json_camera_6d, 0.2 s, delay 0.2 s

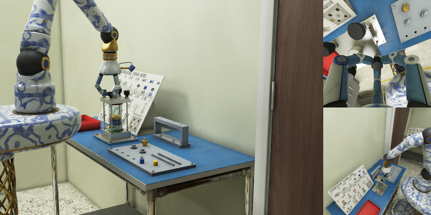R -211 -50 1770, 0 98 18, -40 17 -90, 19, tips 0 -18 131, 16 8 132, -15 9 132. Base. Camera 472, 0 -98 -19
{"arm": {"position": [-0.211, -0.050, 1.770], "rotation": [0.918, 0.072, -0.390, -0.397, 0.170, -0.902], "gripper": 0.019, "thumb": [0.000, -0.018, 0.131], "index": [0.016, 0.008, 0.132], "middle": [-0.015, 0.009, 0.132]}, "base": [0.000, 0.000, 0.000]}

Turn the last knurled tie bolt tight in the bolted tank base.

{"arm": {"position": [-0.211, -0.050, 1.770], "rotation": [0.963, 0.045, -0.264, -0.268, 0.174, -0.947], "gripper": 0.025, "thumb": [0.000, -0.021, 0.131], "index": [0.018, 0.009, 0.133], "middle": [-0.017, 0.010, 0.132]}, "base": [0.000, 0.000, 0.000]}
